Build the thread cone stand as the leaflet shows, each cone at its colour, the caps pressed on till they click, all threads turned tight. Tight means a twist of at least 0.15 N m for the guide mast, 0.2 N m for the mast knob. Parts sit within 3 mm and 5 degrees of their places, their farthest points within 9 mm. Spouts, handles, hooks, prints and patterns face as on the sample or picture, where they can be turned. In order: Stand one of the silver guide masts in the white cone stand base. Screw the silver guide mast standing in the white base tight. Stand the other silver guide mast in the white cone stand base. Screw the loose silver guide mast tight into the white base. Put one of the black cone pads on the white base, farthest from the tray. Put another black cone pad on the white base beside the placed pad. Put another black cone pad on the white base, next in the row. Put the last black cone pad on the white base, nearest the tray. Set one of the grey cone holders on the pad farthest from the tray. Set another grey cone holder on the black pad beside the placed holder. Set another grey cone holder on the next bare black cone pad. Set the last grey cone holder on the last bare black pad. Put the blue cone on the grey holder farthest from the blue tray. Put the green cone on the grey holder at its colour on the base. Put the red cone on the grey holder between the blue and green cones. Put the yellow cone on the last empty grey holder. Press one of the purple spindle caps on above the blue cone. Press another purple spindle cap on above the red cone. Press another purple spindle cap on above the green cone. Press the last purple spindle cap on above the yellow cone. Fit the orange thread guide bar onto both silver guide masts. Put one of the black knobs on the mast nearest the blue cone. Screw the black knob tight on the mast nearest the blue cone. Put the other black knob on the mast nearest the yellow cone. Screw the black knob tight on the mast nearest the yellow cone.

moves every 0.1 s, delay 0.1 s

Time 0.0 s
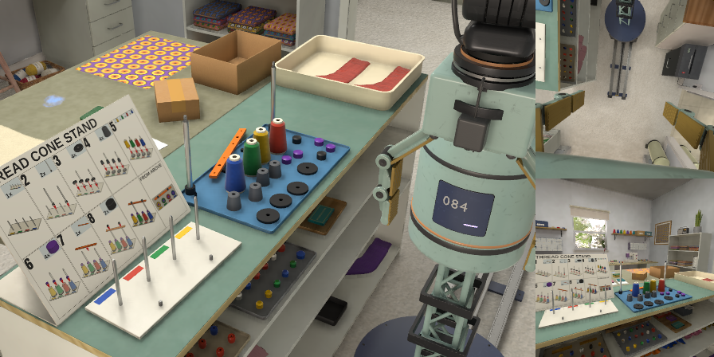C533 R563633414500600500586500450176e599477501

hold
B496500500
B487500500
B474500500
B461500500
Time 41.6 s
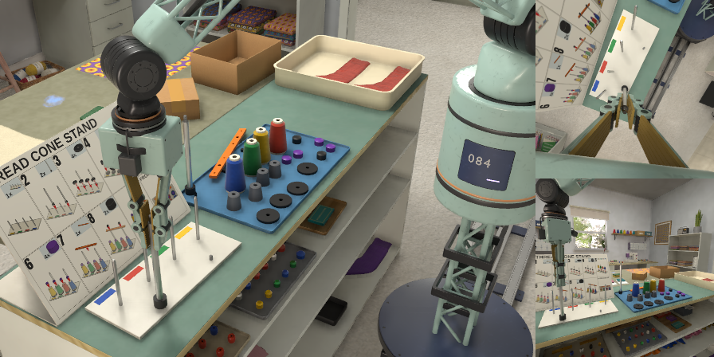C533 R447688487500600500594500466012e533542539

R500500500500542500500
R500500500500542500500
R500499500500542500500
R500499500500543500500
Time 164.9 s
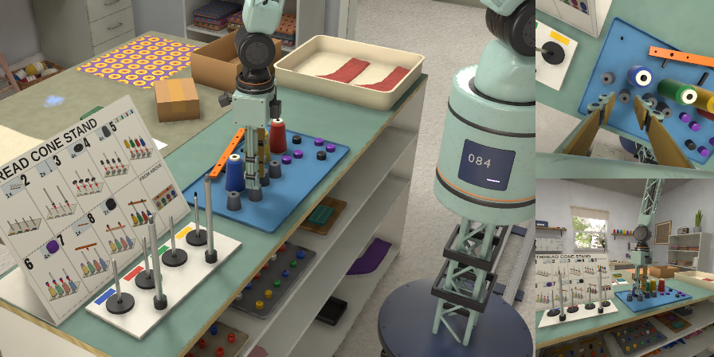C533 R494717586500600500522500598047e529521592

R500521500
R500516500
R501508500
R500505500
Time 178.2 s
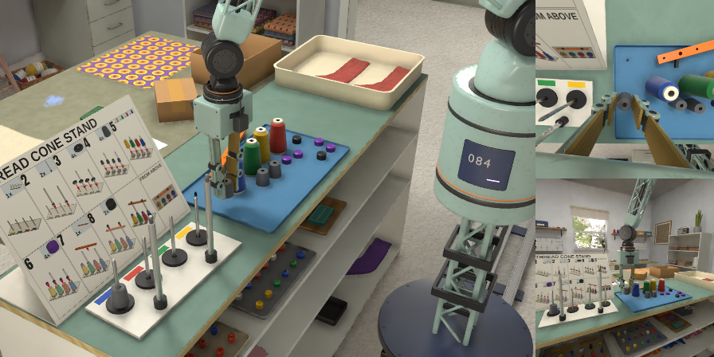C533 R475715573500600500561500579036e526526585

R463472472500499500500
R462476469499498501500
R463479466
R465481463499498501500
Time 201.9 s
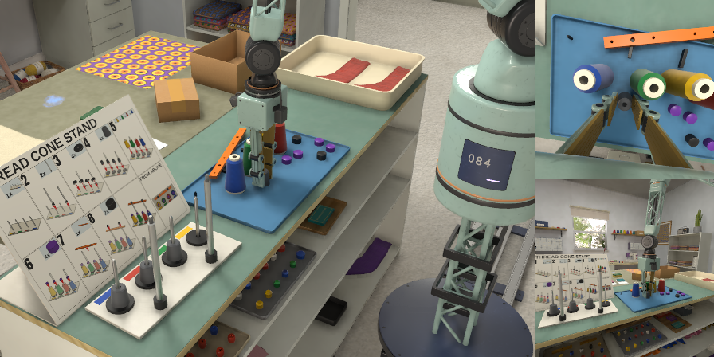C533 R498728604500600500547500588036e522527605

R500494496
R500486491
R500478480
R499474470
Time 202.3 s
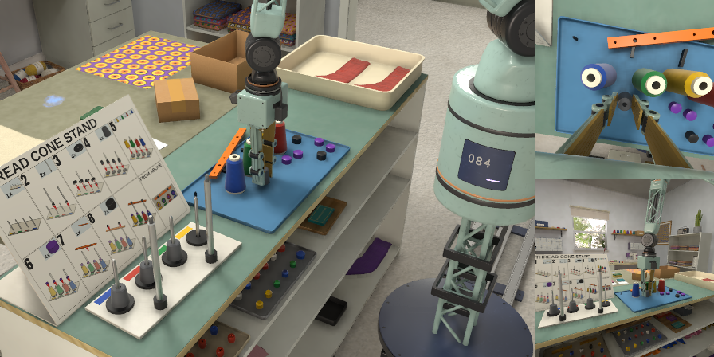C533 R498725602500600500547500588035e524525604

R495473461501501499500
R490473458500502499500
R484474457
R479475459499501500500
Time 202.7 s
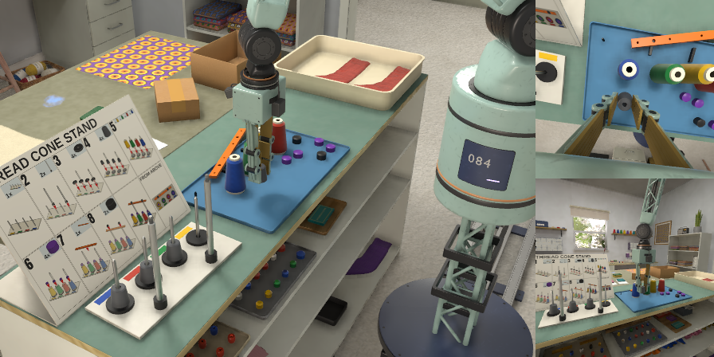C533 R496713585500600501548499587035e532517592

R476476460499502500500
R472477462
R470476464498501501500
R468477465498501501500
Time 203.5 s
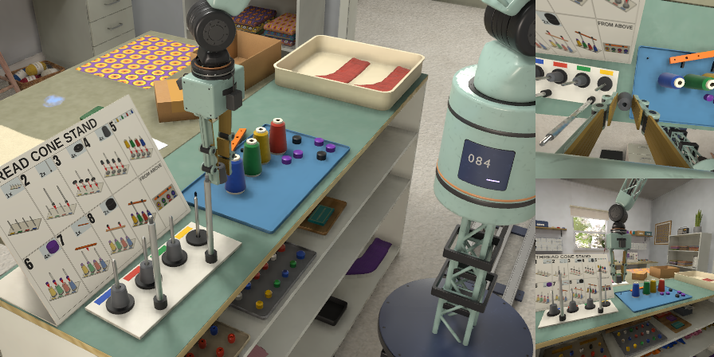C533 R471693554501600501552499585035e538514576

R475492469499501501500
R482500477499501501500
R490505486
R495507492
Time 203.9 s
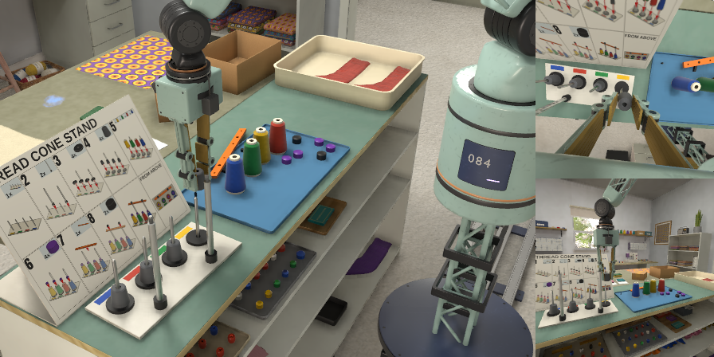C533 R462691542501600501554498584035e536519570

R498507497
hold
hold
R501500501
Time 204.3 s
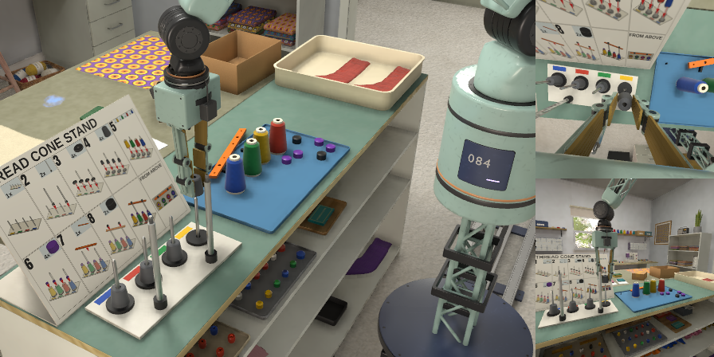C533 R461693541500600500554500584035e535521569

hold
R500501500
hold
R500503500
R500507500
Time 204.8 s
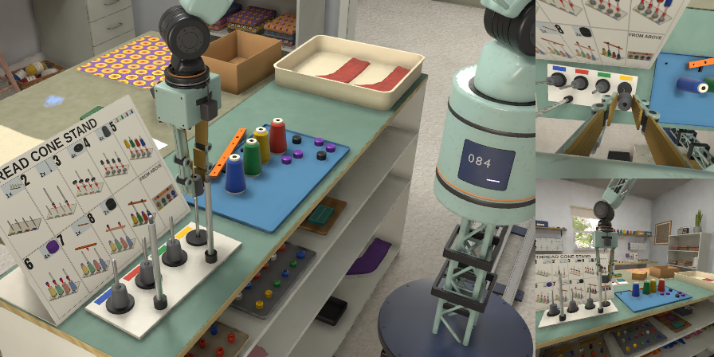C533 R461693541500600500554500584035e535521569

R500509500
R500510500
R500511500
R500514500500500501500
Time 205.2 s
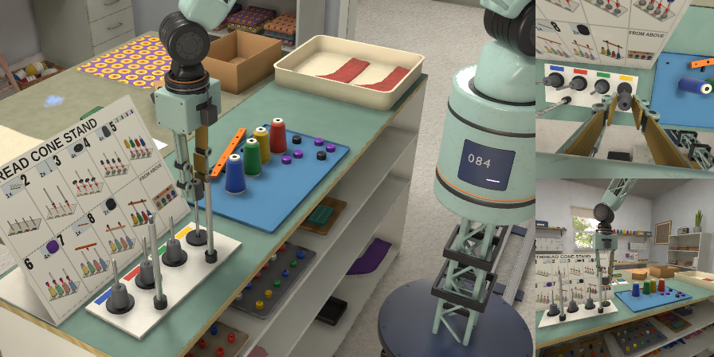C533 R461696541501600500554500584035e533523568

R500520500
R500527500
R500535500
R500539500
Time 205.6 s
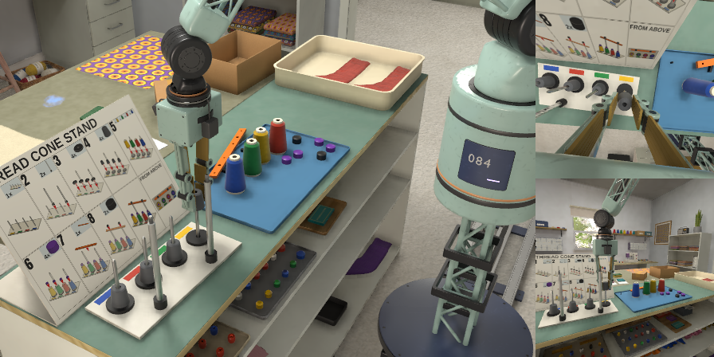C533 R461704541500600500554500584035e530527567

R500536500
R500531501
R501522501
R500515500
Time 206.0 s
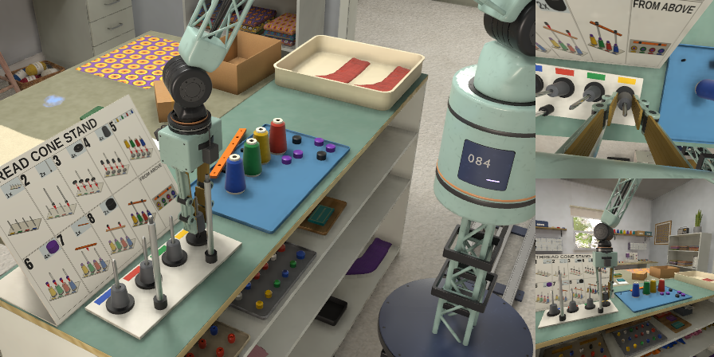C533 R461719541500600500554499584035e523537564

R500508500
R500505500
hold
hold
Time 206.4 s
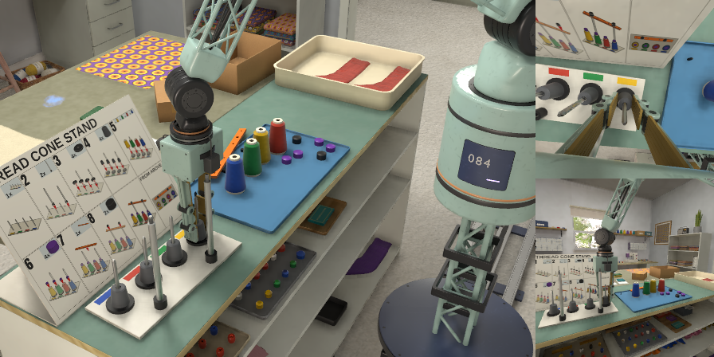C533 R461724541500600500554500584035e522540564

hold
R500500500500500500511
hold
hold
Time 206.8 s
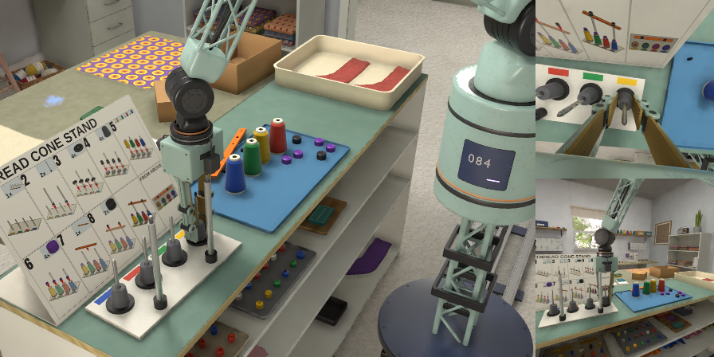C533 R461724541500600500554500584035e522540564

hold
hold
hold
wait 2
R500491500500500500512
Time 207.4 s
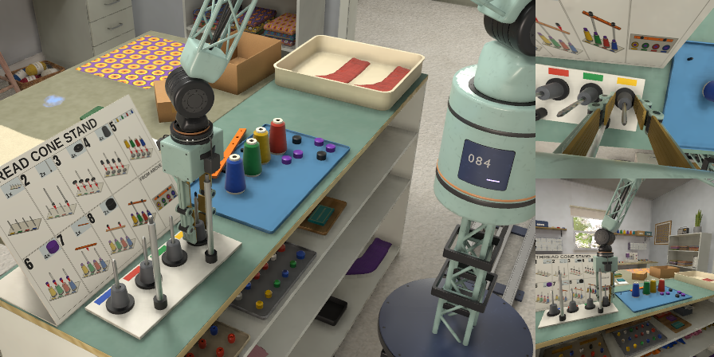C533 R461724541500600500554500584047e522540564

R500480500
R500466500
R500458500
R501452501500500499500
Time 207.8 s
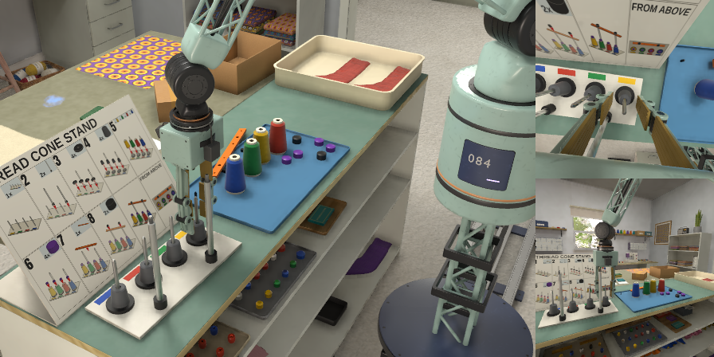C533 R461714541499600500554501584059e525535565

R501451503
R503457512
R508465522
R512476535
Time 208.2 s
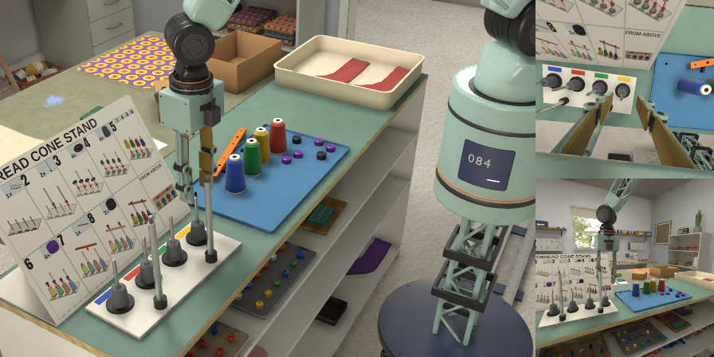C533 R462695545499600500554501584059e534522569

R516487544
R517497549
R517502550
R517505549
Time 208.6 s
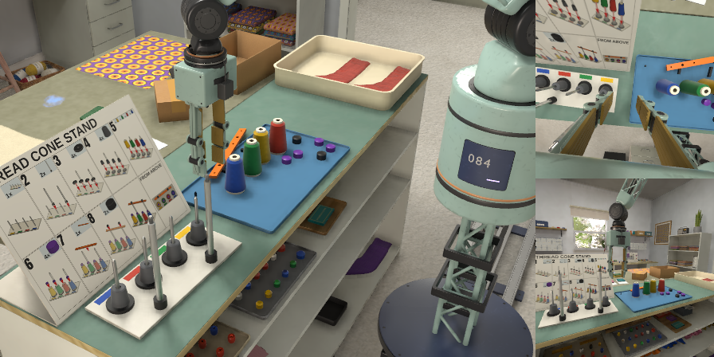C533 R469691563499600499554501584059e538513581

R518507549
R517508549
R517509548
R514512541
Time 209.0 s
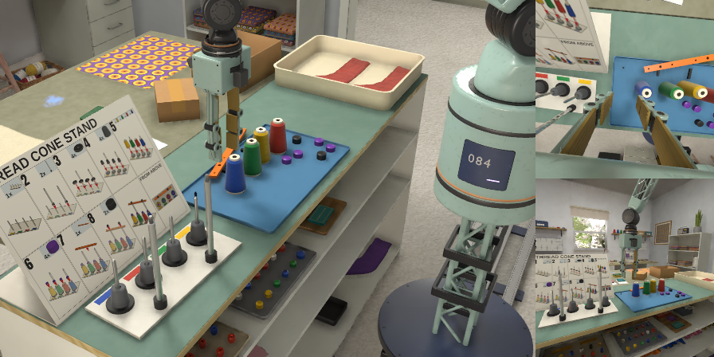C533 R476693583499600499554502584059e539509593

R511514532
R508513521
R504510512
R502507504
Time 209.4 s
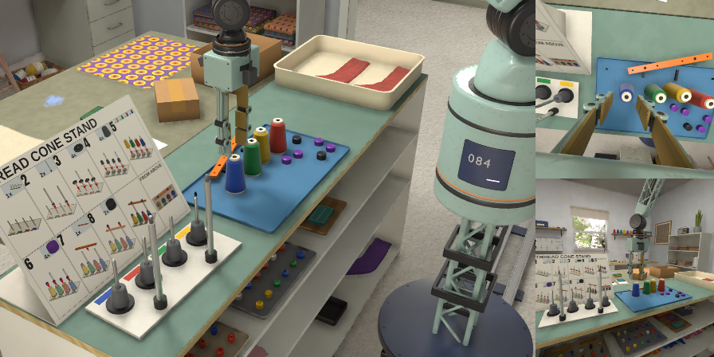C533 R480699596500600499554501584059e537510602

R500504500
R500502500
hold
hold
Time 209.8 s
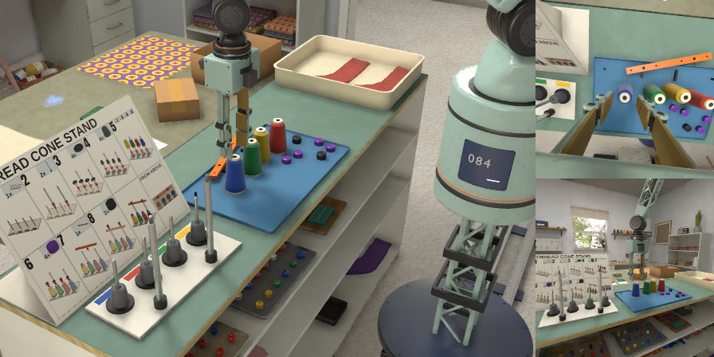C533 R480700596500600500554500584059e536511602

hold
R500508500
R500516500
R500525500
R500526500
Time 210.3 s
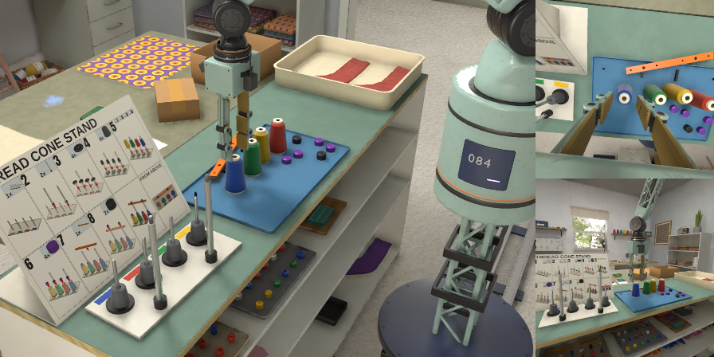C533 R480703596500600500554500584059e534513601

R500523500
R500517500
R500510500
R500505500
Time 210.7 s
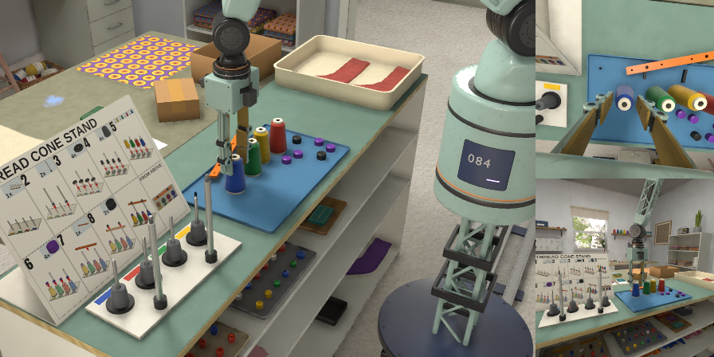C533 R480712596500600500554500584059e528520601

R500502500
hold
hold
hold
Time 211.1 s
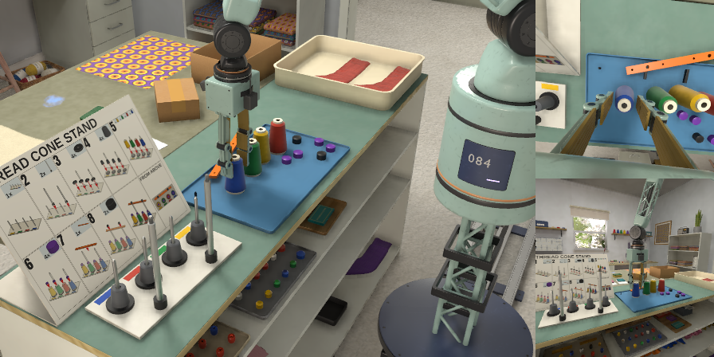C533 R481714596500600500554500584059e527521601

R500500500500500500482
hold
hold
hold
hold
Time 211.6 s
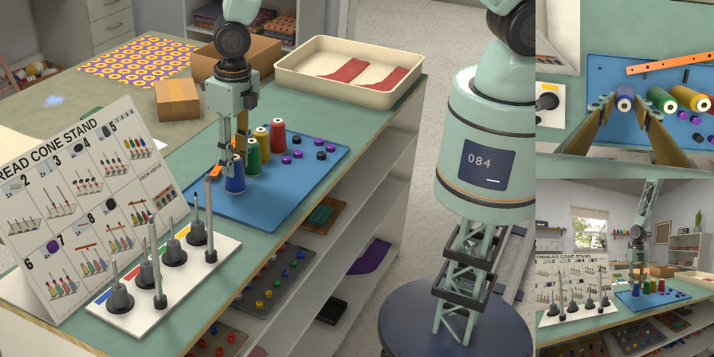C533 R480714596500600500554500584047e527521601

hold
R500500500500500500496
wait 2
R500490499
R499479498
R497465494
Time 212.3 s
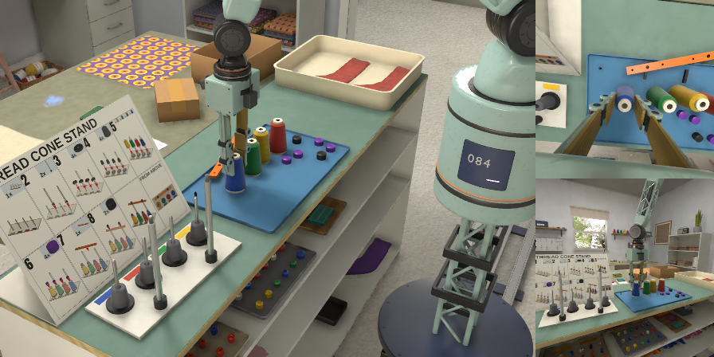C533 R480712596500600500554500584043e528520601

R494459488
R490456479
R486457472
R481463464
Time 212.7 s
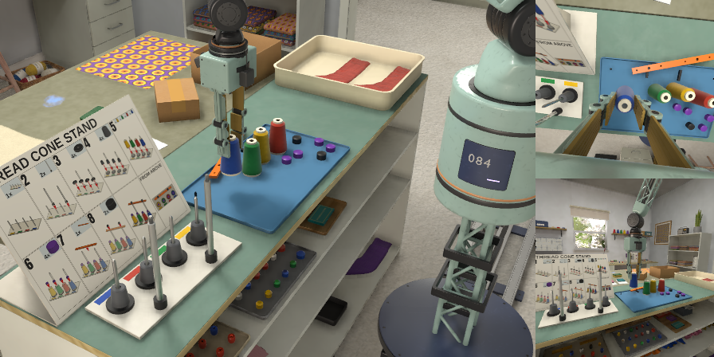C533 R477695590499600500554500584043e537510598

R479468459
R477475455
R476480454
R476484452
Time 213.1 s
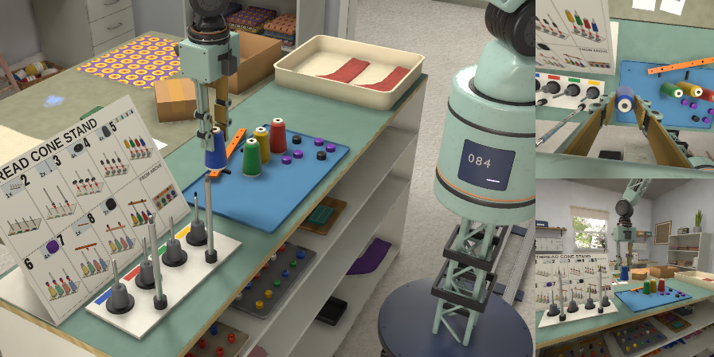C533 R470683575501600501554499584043e542507589

R475488451
R475491450
R475493450
R475494450
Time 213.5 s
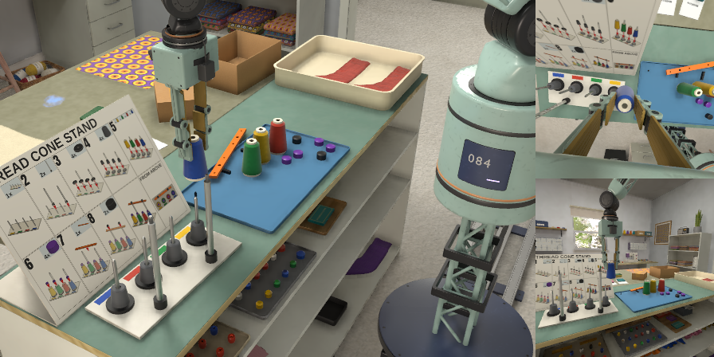C533 R459677552501600501554498584043e541511579

R475496450
R475497450
R476497450
R475496450
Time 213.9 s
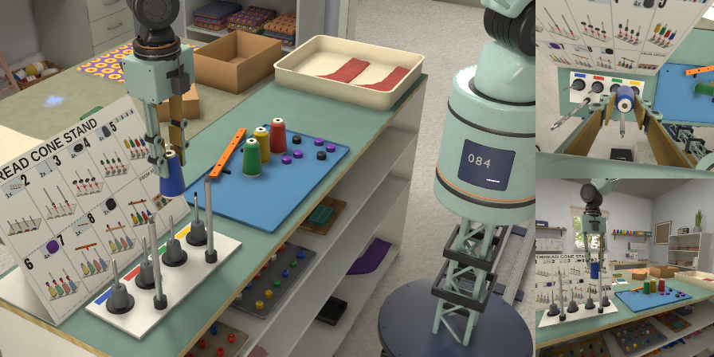C533 R448675531501600501554498584043e536519567

R474497450
R475499450
R475501450
R475502450
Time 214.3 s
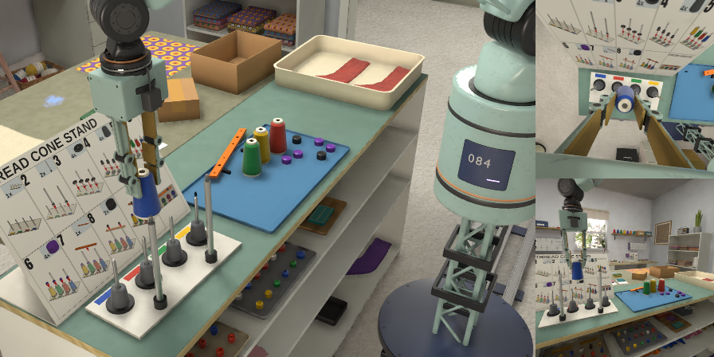C533 R438673510502600501554498584043e531531556

R475504451
R478508458
R482511467
R488512479
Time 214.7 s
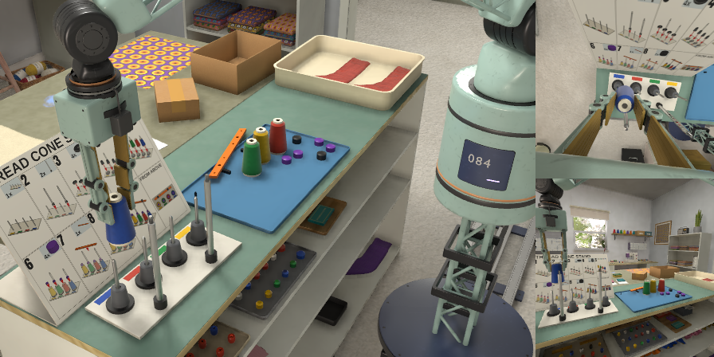C533 R429675491502600502554498584043e526548544

R494510489
R498508496
R499504499
hold
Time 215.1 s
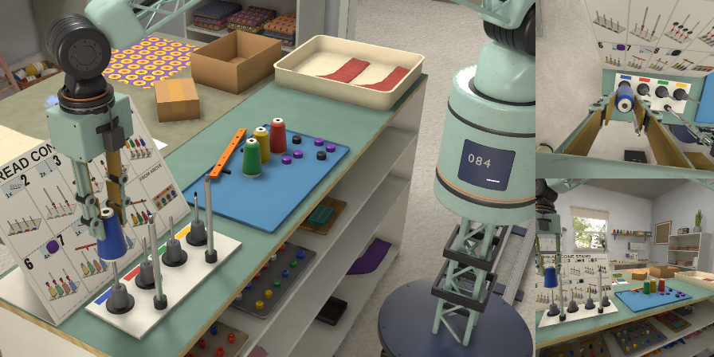C533 R426679487500600500554500584043e523555541

hold
hold
R500506501
R500514501
R500524500
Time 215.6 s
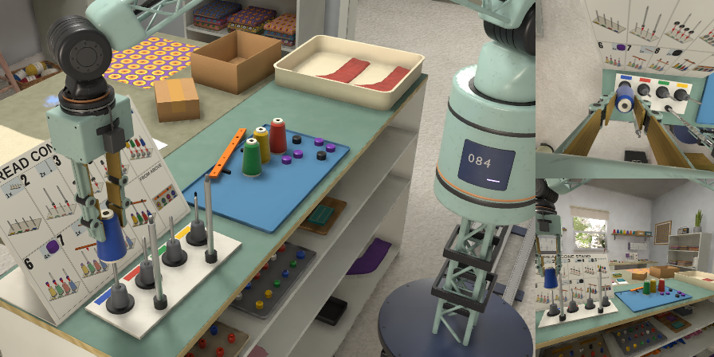C533 R426681487500600500554500584043e523555541

R500530500
R500538500
R500542500
R500537500
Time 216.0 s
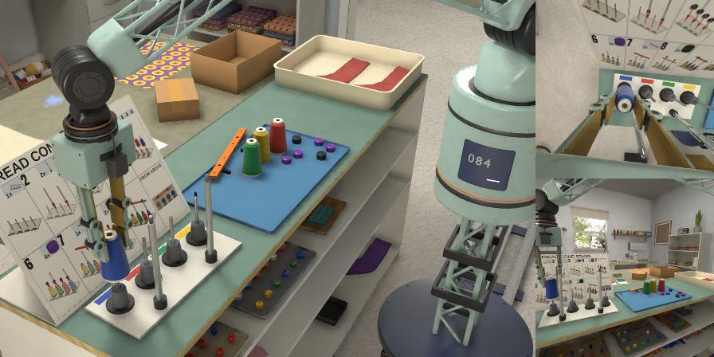C533 R426695487501600500554499584043e521562540

R500529500
R500519500
R501513500
R500509500
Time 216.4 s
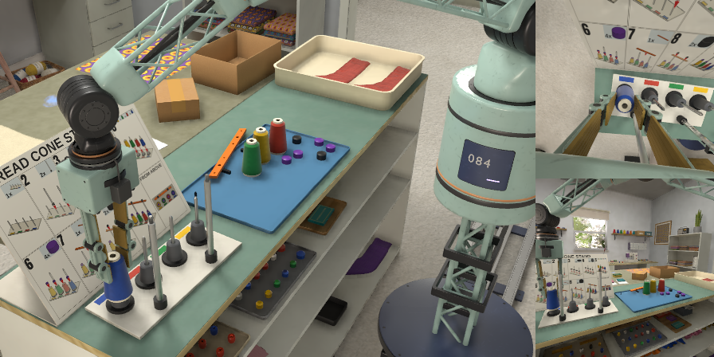C533 R426705487500600500554500584043e519569538

R500508500
R500508500
R500506500
R500504500
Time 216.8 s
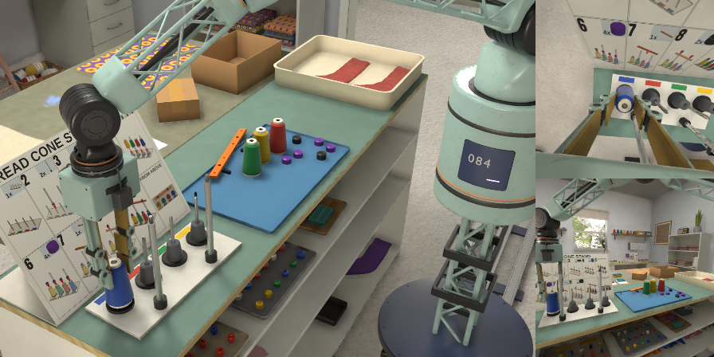C533 R426710487500600500554500584043e518571538

R500503500
hold
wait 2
R500500500500500500515
hold
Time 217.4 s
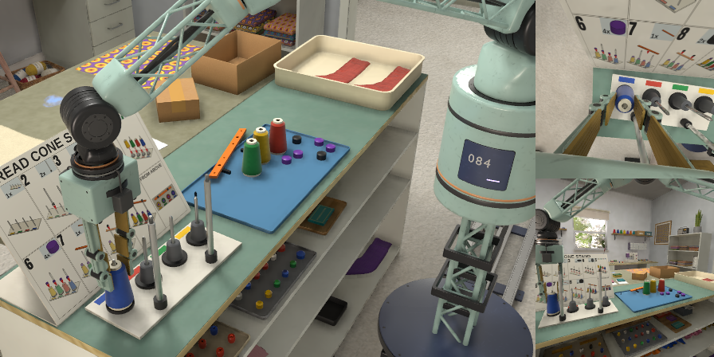C533 R426711487500600500554500584043e518571538

hold
hold
hold
hold
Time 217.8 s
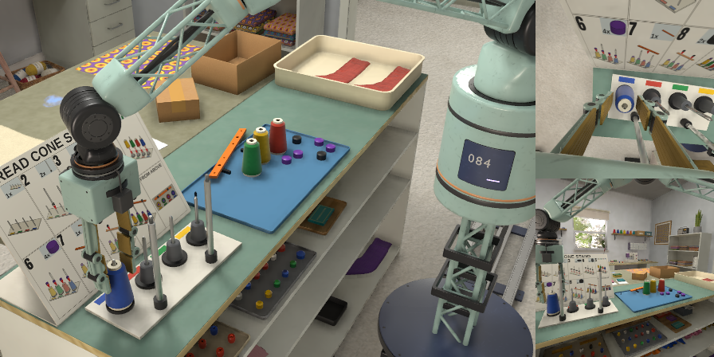C533 R426711487500600500554500584059e518571538

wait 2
R501490500
R501478502
R503463506500501500500
R506458512500502500500
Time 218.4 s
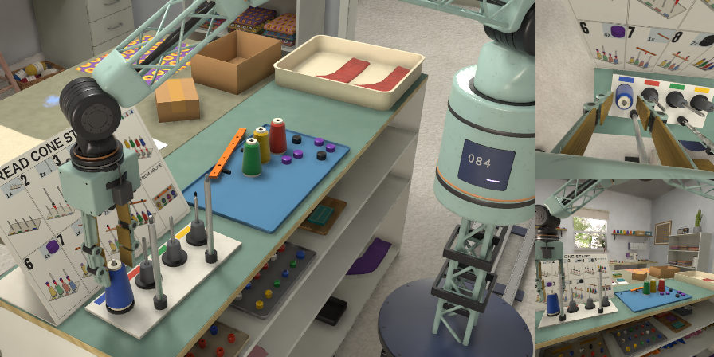C533 R426707487500600500554500584059e519568538

R512459524500503500500
R518465536500505499500
R522478546501506499500
R524491551501507498500
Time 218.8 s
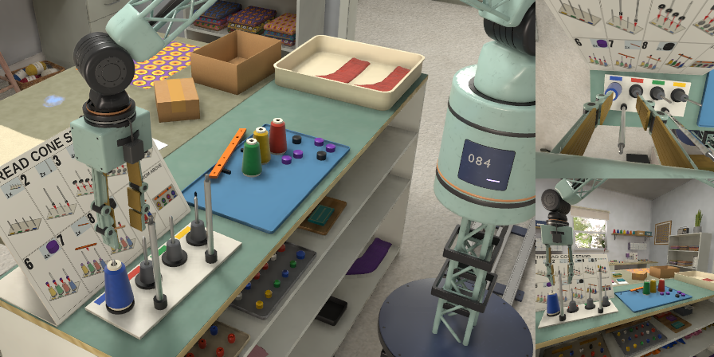C533 R431690496499600499557502582059e524550545

R526500552501507498500
R526502553501507498500
R527503553501507498500
R526503553501507498500
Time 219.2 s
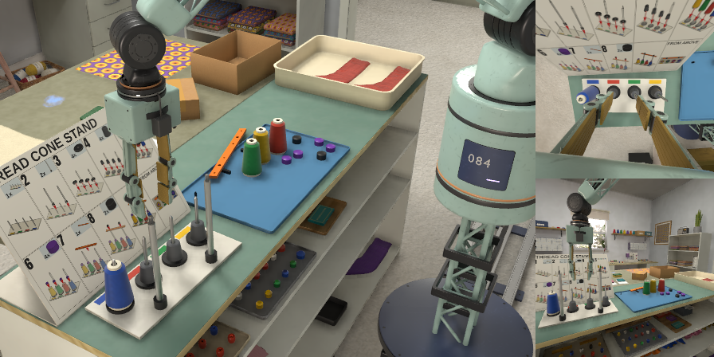C533 R443689520498600499566502575059e529533557

R526504553502507498500
R526503553502507498500
R526503553502507498500
R526503553501507498500
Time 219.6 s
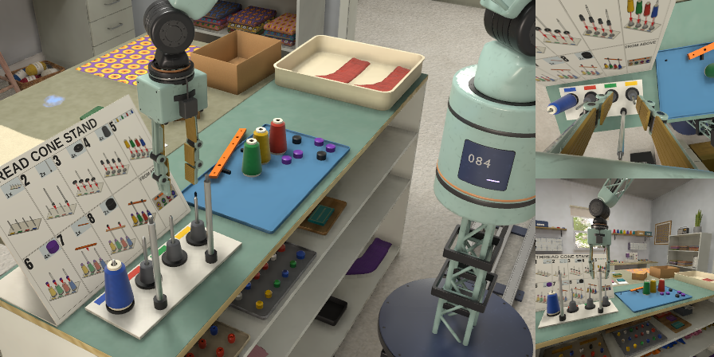C533 R454690542499600499574502568059e533522569

R525503553501507498500
R526503553502507498500
R525504553502507499500
R526504552502507499500
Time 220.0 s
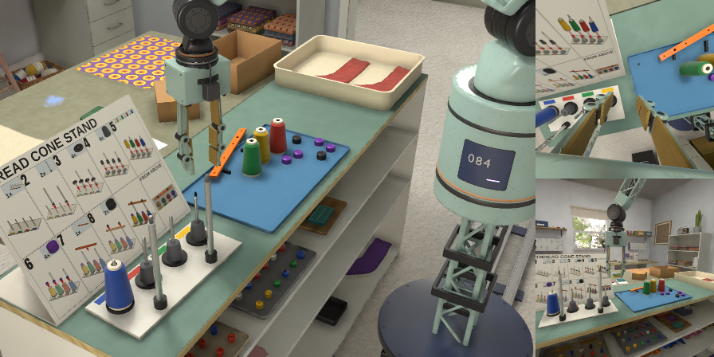C533 R463691561499600499579502561058e536515582

R526504553501507499500
R526504553501507498500
R525505552502507498500
R525505552502507498500
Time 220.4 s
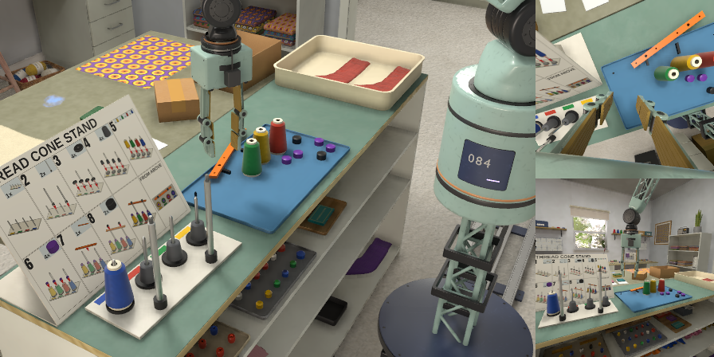C533 R475692586499600498586502551059e539509595

R525507552502507499500
R525508552501507499500
R522510545501507499500
R518511537502506499500
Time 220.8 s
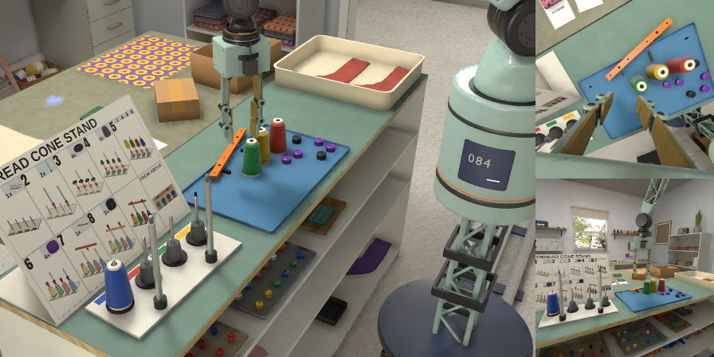C533 R485695605499600499590502544059e541506608

R513510525
R508509515502501499500
R503507507501501499500
R500504502
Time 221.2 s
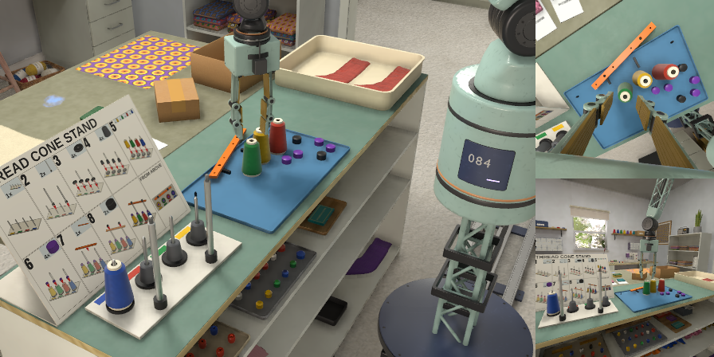C533 R491699617499600499592501538059e540507616

R499501500
hold
hold
hold
